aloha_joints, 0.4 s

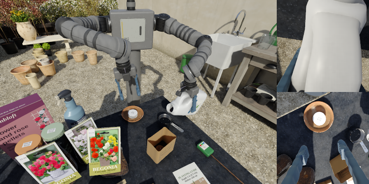R joints 99 25 -105 81 -101 90 -158, 596 -85 229, -2 13 -99, -7 99 14, 74. L joints 75 37 -87 80 -141 110 -63, 586 269 95, -5 15 -99, -95 -32 0, 89. Camera 1159 -130 658, -80 13 -59, 16 99 0
[1.301, 0.645, -1.516, 1.402, -2.459, 1.917, -1.092, 0.72, 1.731, 0.432, -1.826, 1.407, -1.758, 1.568, -2.755, 0.59]

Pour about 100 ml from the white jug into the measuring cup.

[1.304, 0.675, -1.482, 1.456, -2.434, 1.914, -1.078, 0.64, 1.732, 0.433, -1.826, 1.408, -1.758, 1.568, -2.755, 0.59]
